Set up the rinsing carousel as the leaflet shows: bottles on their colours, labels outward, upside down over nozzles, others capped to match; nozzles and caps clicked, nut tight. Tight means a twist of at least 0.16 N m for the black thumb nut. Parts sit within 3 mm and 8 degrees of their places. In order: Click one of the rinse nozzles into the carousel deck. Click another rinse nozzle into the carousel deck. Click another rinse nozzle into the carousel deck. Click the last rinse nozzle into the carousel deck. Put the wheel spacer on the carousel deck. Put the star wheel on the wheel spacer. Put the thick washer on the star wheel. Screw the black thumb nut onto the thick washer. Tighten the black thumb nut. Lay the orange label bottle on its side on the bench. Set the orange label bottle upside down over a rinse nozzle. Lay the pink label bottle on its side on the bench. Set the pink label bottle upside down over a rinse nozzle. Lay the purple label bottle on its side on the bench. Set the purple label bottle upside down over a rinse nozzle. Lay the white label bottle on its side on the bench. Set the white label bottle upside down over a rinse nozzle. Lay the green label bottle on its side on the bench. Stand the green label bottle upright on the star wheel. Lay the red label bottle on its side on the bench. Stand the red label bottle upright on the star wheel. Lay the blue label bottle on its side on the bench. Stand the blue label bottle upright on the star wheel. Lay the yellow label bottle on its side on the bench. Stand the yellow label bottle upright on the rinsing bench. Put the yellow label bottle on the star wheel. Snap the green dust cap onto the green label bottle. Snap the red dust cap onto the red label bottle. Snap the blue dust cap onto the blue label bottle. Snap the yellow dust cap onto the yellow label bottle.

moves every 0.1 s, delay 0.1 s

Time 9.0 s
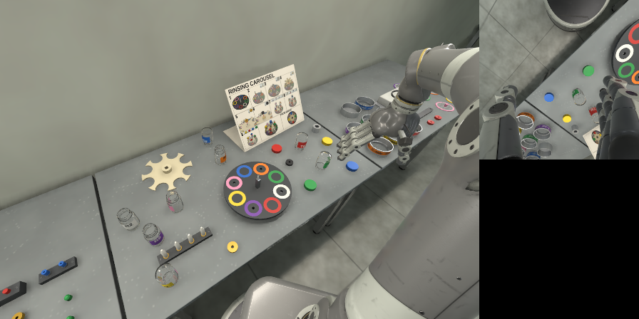C548 R606622365500600500403500526153t500408676i530590678m500590678r470590678e562529280

hold
R500498500
R500492500e500492500
R500485500e500484500
R500479500e500480500
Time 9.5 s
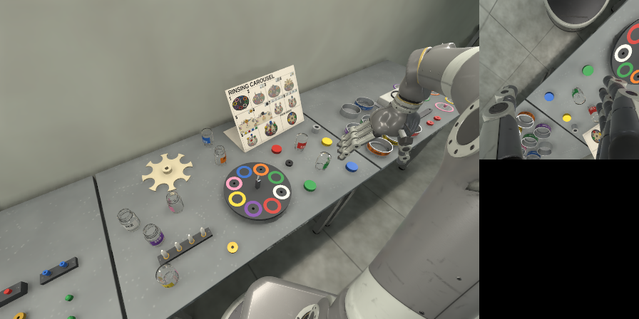C548 R606622365500600500403500526153t500408676i530590678m500590678r470590678e562530279

R500475500e500480499
R500477500e500480499
R500479499e500480500
R500480500e500480500
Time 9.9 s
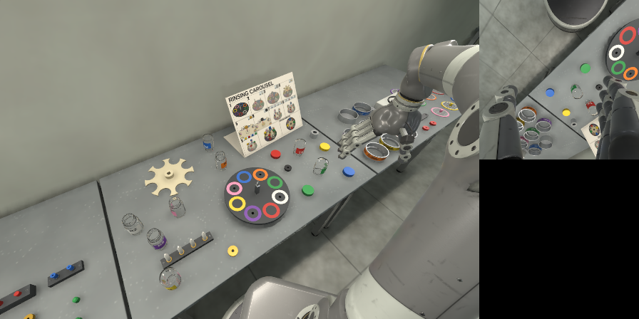C548 R606620365500600500403500526153t500408676i530590678m500590678r470590678e562530279

R500480500e500480501
R500480500e500480501
R500481500e500480500
R500481500e500480500
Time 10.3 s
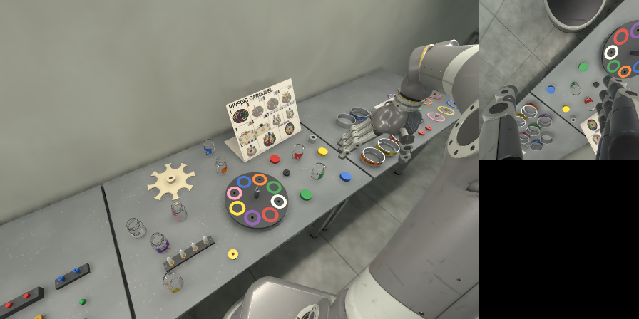C548 R606620365500600500403500526153t500408676i530590678m500590678r470590678e562530279

R500480500e500480500
R500483500e500480501
R500490500e501484501
hold
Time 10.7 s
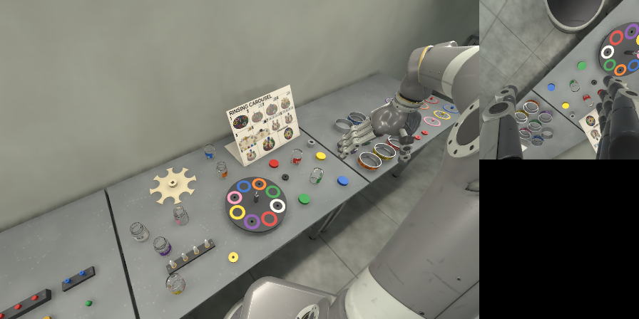C548 R606621365500600500403500526153t500408676i530590678m500590678r470590678e562530279

R500500500
hold
hold
hold
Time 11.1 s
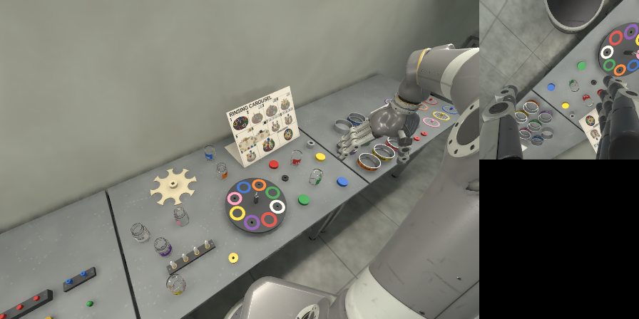C548 R606622365500600500403500526153t500408676i530590678m500590678r470590678e562529280

B500500498
B500500490
B500500477
B500500464
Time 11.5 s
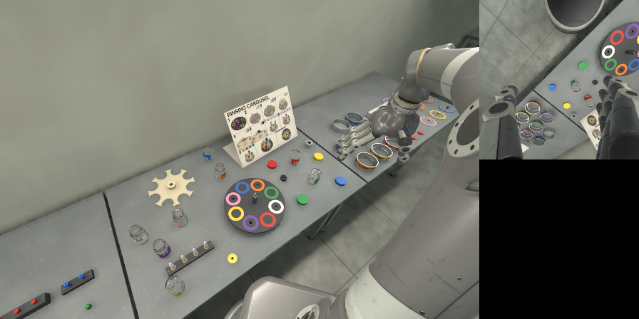C548 R606622365500600500403500526153t500408676i530590678m500590678r470590678e562529280

R502500499 B500500453
B500500443
B500500436
B500500430
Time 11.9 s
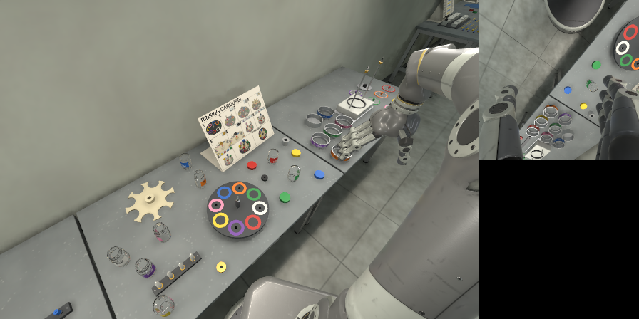C548 R607622364500600500403500526153t500408676i530590678m500590678r470590678e561529280

B500500427
R501500500 B500500426
B500500429
B500500434
